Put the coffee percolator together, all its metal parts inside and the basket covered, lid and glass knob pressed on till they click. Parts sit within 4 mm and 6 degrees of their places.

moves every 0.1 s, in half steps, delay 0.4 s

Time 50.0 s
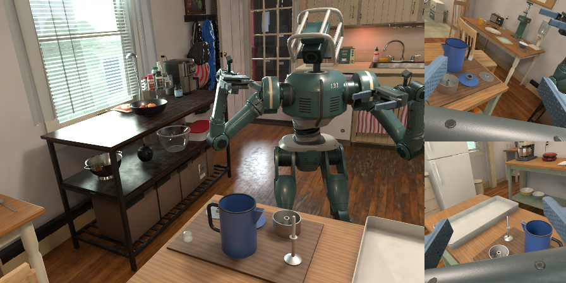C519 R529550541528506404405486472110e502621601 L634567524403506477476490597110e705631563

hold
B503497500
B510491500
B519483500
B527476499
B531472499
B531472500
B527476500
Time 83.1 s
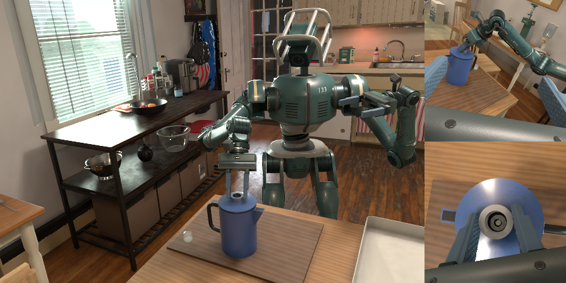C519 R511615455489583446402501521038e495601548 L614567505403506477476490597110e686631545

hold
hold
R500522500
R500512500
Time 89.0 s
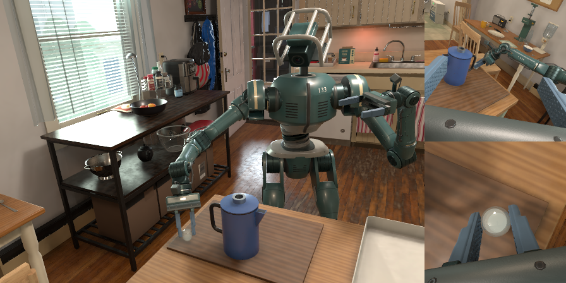C519 R469651466506580440401500489033e482612572 L614567505403506477476490597110e686631545

R519400494501510502500e503478477
R535406491501510502500e506476471
R554418484500512500500
R570432479500512500500
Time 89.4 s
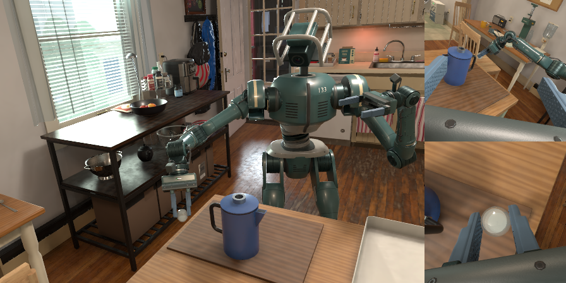C519 R468632467503580440400500496033e479605572 L614567505403506477476490597110e686631545

R582448474500510500500
R589462473500510500500
R593476473500510500500
R593486473500510500500
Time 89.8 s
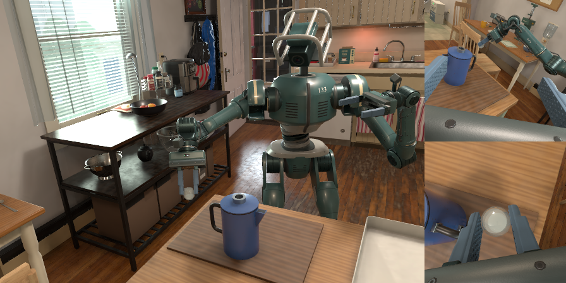C519 R477612464497580440400500505033e480600566 L614567505403506477476490597110e686631545

R585494475500510500500
R573498478498508501500
R556502483500506500500
R539502489500506500500
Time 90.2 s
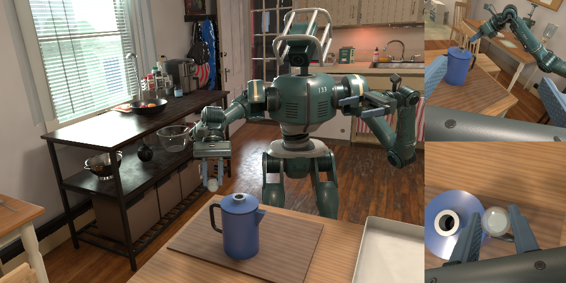C519 R496605458493580440401500512033e486598556 L614567505403506477476490597110e686631545

R520502495
hold
hold
hold
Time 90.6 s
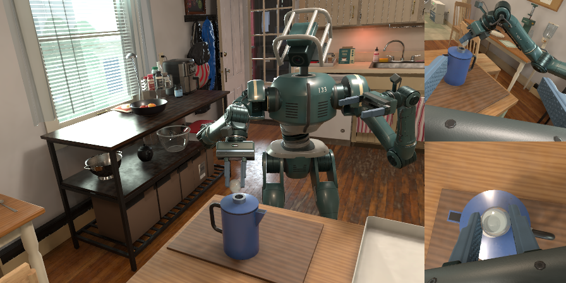C519 R511605454489580441402500518033e494598548 L614567505403506477476490597110e686631545

hold
hold
R500502500
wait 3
R500512500499500498500
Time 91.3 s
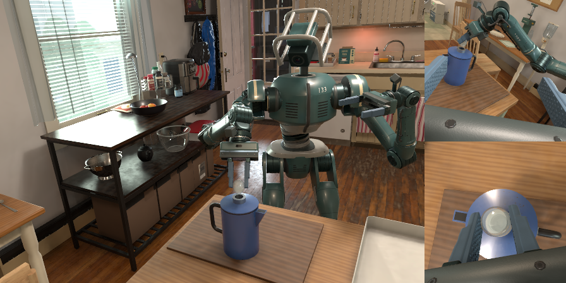C519 R512605453488580441402500519033e496598547 L614567505403506477476490597110e686631545

R499522498498500496500
R499524498
R500518500
R500516500502500499500
R499514498
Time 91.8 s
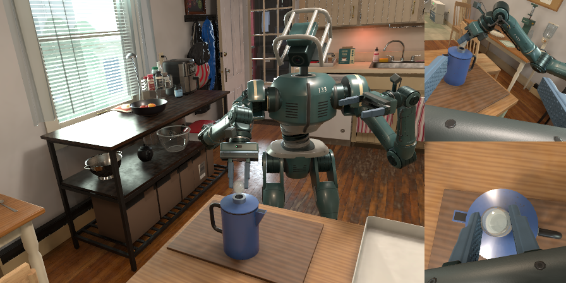C519 R512606453489580441402500519033e496599547 L614567505403506477476490597110e686631545

R500516500502500499500
R499524498
R499532498506500499500
R499536498
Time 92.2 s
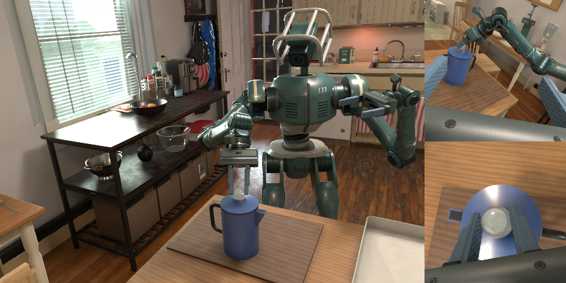C519 R512611453490580441402502519033e495601548 L614567505403506477476490597110e686631545

R499536498
hold
hold
R499524498506500499500
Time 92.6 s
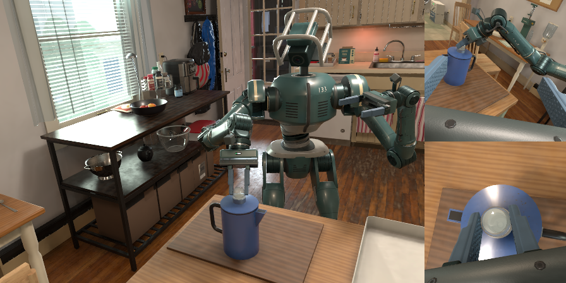C519 R512611453490579440402502519033e495601548 L614567506403506477476490597110e686631545

R500512500504500498500
R500504500502500499500
R500498500
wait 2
R500498500500500500517
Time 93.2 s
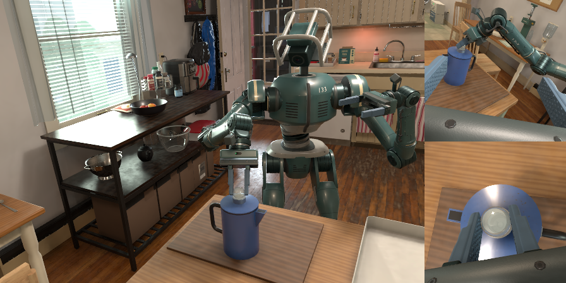C519 R512611453489580440402502519033e495601548 L614567505403506477476490597110e686631545

hold
hold
hold
R500500500
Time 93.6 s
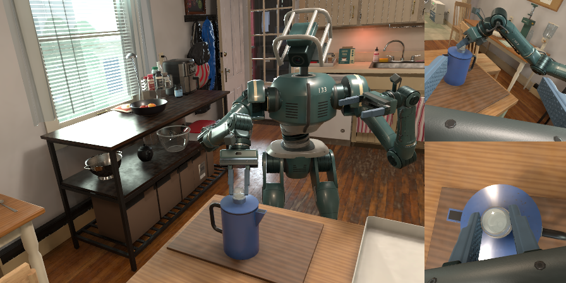C519 R512611453490580441402501519033e495601548 L614567505403506477476490597110e686631545

hold
R501488506500500500520
R502470514
R505450531
R507438549
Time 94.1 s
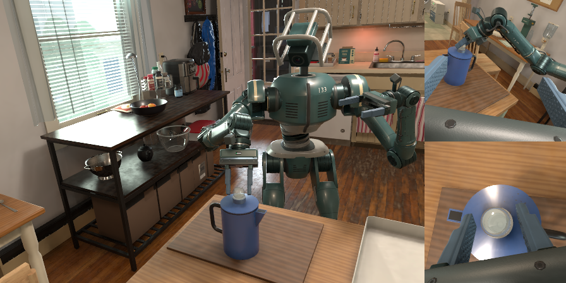C519 R512611453490580441402501519050e495601548 L614567505403506477476490597110e686631545

R509436564e484488509
R510442570e483490512
R512452569e475482518
R509460564e464468527
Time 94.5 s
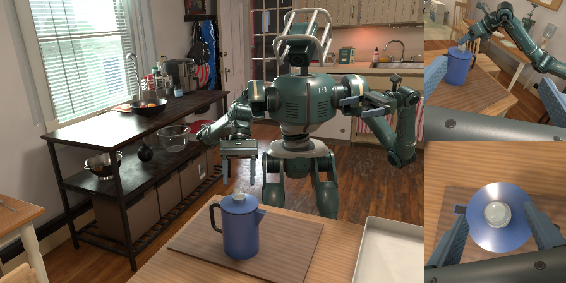C519 R513603458490580441402502519070e494599548 L614567505403506477476490597110e686631545

R507472554e468464526
R506482541e478470519
R504490524
hold
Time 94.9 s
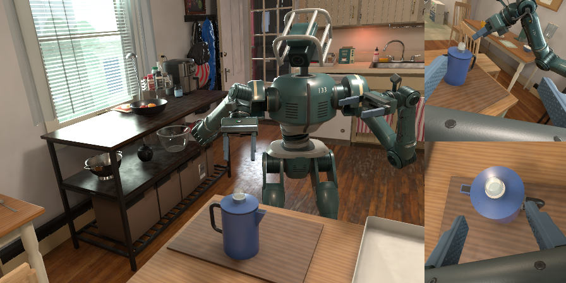C519 R516591473490579440402502519070e489595552 L614567505403506477476490597110e686631545

hold
R500500500
hold
hold
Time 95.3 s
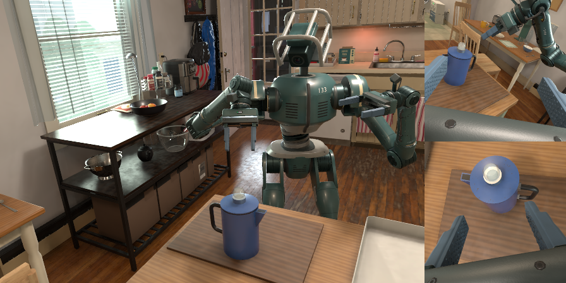C519 R517587480490580440402502519070e484590556 L614567505403506477476490597110e686631545

hold
hold
hold
hold
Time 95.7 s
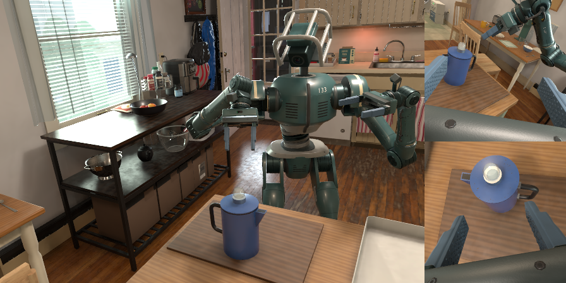C519 R517587480490580441402502519070e484590556 L614567505403506477476490597110e686631545

hold
hold
hold
hold
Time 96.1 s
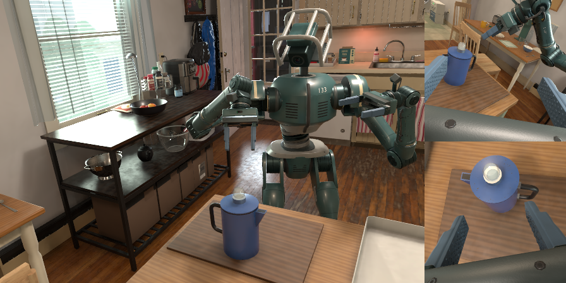C519 R517587480490580441402502519070e484590556 L614567505403506477476490597110e686631545

done
